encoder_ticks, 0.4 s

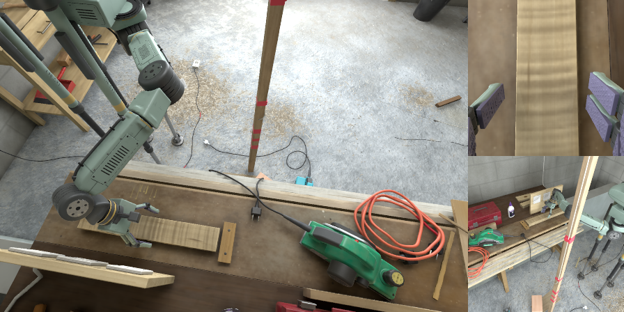R joints 47 104 104 71 -85 -92 64, 424 -623 48, 43 -1 -90, -1 -100 1, 90. Torso joints 618. Camera 707 -706 781, -7 45 -89, 99 15 0
2586,3228,3236,2853,1085,1003,2778,90,618

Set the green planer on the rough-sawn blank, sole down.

2511,3295,3237,2897,1128,1025,2845,66,618
